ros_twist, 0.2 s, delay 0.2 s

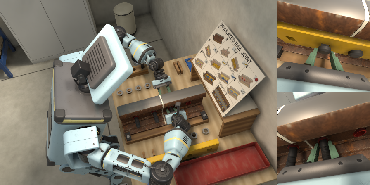R 514 -22 97, 0 81 -58, 100 0 0, 30. L 513 76 103, 6 -70 -71, -100 -3 -6, 41. Base. Camera 292 -763 1316, 5 61 -79, 97 -23 -12

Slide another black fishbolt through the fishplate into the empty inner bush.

right_twist: {linear: {x: 0.000, y: 0.000, z: 0.000}, angular: {x: 0.00, y: 0.00, z: 0.00}}
right_gripper: {position: 0.030}
left_twist: {linear: {x: 0.000, y: -0.002, z: 0.000}, angular: {x: -0.02, y: 0.03, z: 0.03}}
left_gripper: {position: 0.027}
cmd_vel: {linear: {x: 0.000, y: 0.000}, angular: {z: 0.00}}
